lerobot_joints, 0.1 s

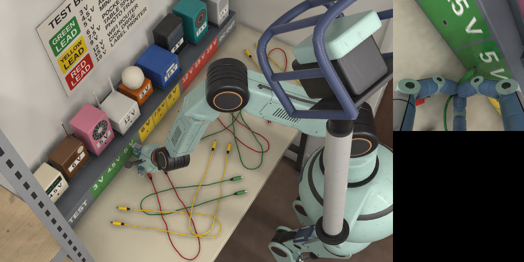R joints -33 48 105 63 -31 29, 551 254 30, 67 -6 -74, 28 -90 33, 1, tips 0 -9 134, 6 4 130, -8 7 134. Torso joints 287. Base. Camera -164 806 1541, 34 -41 -84, -83 -55 -7
{"j1.pos": -32.9, "j2.pos": 47.9, "j3.pos": 104.7, "j4.pos": 63.2, "j5.pos": -31.4, "j6.pos": 28.6, "grip.pos": 1, "thumb_x.pos": 0.0, "thumb_y.pos": -9.1, "thumb_z.pos": 133.6, "index_x.pos": 5.8, "index_y.pos": 3.5, "index_z.pos": 130.2, "middle_x.pos": -7.8, "middle_y.pos": 6.7, "middle_z.pos": 134.0, "t1.pos": 287.0, "forward.pos": 0.0, "left.pos": 0.0, "turn_left.pos": 0.0}

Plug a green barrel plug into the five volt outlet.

{"j1.pos": -32.4, "j2.pos": 48.5, "j3.pos": 103.5, "j4.pos": 62.9, "j5.pos": -31.0, "j6.pos": 28.2, "grip.pos": 0, "thumb_x.pos": 0.0, "thumb_y.pos": -4.1, "thumb_z.pos": 130.3, "index_x.pos": 3.9, "index_y.pos": 2.5, "index_z.pos": 129.8, "middle_x.pos": -1.8, "middle_y.pos": 0.7, "middle_z.pos": 128.7, "t1.pos": 287.0, "forward.pos": -0.1, "left.pos": 0.0, "turn_left.pos": 0.0}
